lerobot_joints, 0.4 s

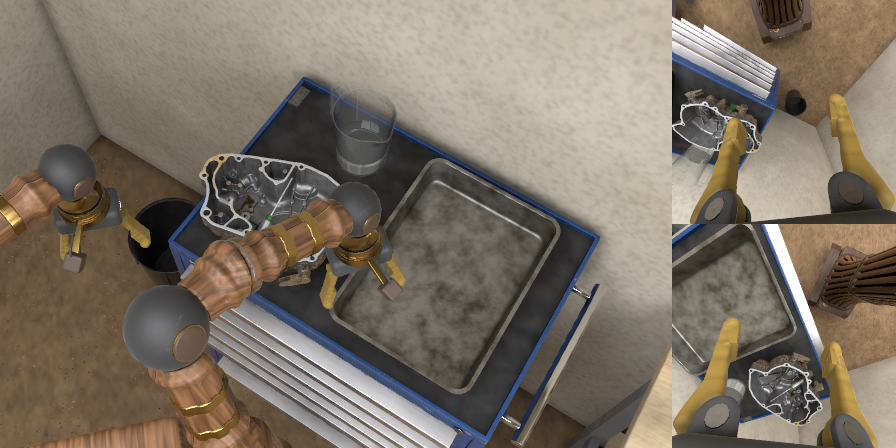R joints 159 -15 -54 113 19 -68 -64, 293 -441 240, -13 -8 -99, -9 99 -7, 100. L joints 144 -9 57 66 -26 -86 55, 423 -73 280, 0 1 -100, 0 100 1, 100. Torso joints 437. Camera -148 -283 1377, 43 -11 -89, -21 -98 2
{"right_j1.pos": 159.2, "right_j2.pos": -15.0, "right_j3.pos": -54.0, "right_j4.pos": 113.1, "right_j5.pos": 18.9, "right_j6.pos": -67.9, "right_j7.pos": -63.8, "right_grip.pos": 100, "left_j1.pos": 144.2, "left_j2.pos": -9.1, "left_j3.pos": 56.6, "left_j4.pos": 66.4, "left_j5.pos": -25.8, "left_j6.pos": -85.6, "left_j7.pos": 55.3, "left_grip.pos": 100, "t1.pos": 437.4}

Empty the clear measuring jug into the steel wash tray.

{"right_j1.pos": 148.8, "right_j2.pos": -15.0, "right_j3.pos": -46.2, "right_j4.pos": 104.3, "right_j5.pos": -4.0, "right_j6.pos": -63.0, "right_j7.pos": -61.6, "right_grip.pos": 100, "left_j1.pos": 144.2, "left_j2.pos": -9.1, "left_j3.pos": 56.6, "left_j4.pos": 66.4, "left_j5.pos": -25.7, "left_j6.pos": -85.6, "left_j7.pos": 55.3, "left_grip.pos": 100, "t1.pos": 437.2}
